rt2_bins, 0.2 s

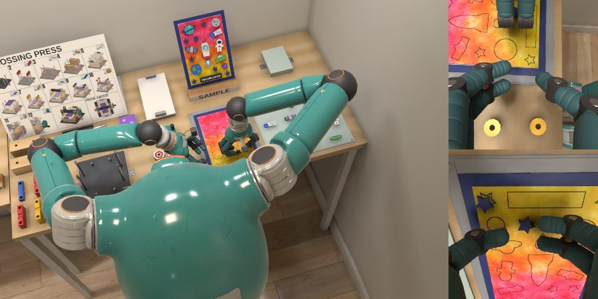R 325 -234 24, 1 0 -100, -5 100 0, 27, tips 0 -22 129, 12 22 131, -12 21 131. L 310 -104 77, 0 -58 -81, -100 0 0, 26, tips 0 22 145, 12 -21 146, -12 -21 146. Base. Camera -483 -23 1381, 52 -10 -85, -26 -96 -4

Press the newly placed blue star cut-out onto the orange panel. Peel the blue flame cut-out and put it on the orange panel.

0 131 107 140 128 128 139 201 128 128 128 128 128 128 128 128 128 128 128 128 128 128 128 201 128 128 128 128 128 128 128 128 128 128 128 128
